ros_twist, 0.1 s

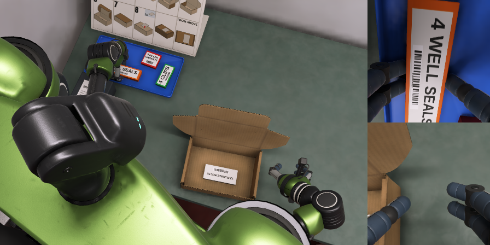R 442 -242 1003, 56 26 -79, 41 -91 -1, 40, tips 0 -29 145, 12 28 147, -12 28 147. L 465 442 870, 0 0 -100, 96 29 0, 37, tips 0 25 144, 12 -30 146, -12 -30 146. Base. Camera 6 -159 2218, 29 20 -94, 57 -82 0

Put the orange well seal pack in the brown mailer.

right_twist: {linear: {x: 0.000, y: 0.000, z: 0.000}, angular: {x: 0.00, y: 0.00, z: 0.00}}
right_gripper: {position: 0.039}
right_thumb: {thumb_x: 0.000, thumb_y: 0.000, thumb_z: 0.000}
right_index: {index_x: 0.000, index_y: 0.000, index_z: 0.000}
right_middle: {middle_x: 0.000, middle_y: 0.000, middle_z: 0.000}
left_twist: {linear: {x: 0.003, y: 0.000, z: 0.035}, angular: {x: 0.00, y: 0.00, z: 0.00}}
left_gripper: {position: 0.022}
left_thumb: {thumb_x: 0.000, thumb_y: 0.000, thumb_z: 0.000}
left_index: {index_x: 0.000, index_y: 0.000, index_z: 0.000}
left_middle: {middle_x: 0.000, middle_y: 0.000, middle_z: 0.000}
cmd_vel: {linear: {x: 0.000, y: 0.000}, angular: {z: 0.00}}
